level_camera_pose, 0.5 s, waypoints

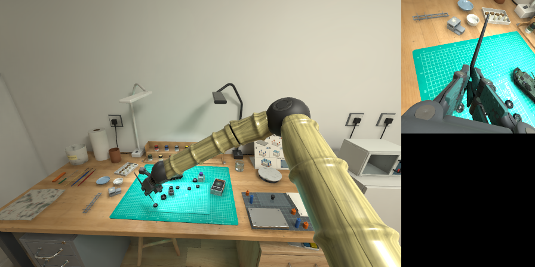R -269 556 616, -50 76 41, 63 -1 78, 7. Base. Camera 644, 0 38 92, 100 0 0
R433639404450576541563499578007 B500500500

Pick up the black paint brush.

R425644405474594521562499578008 B501500500
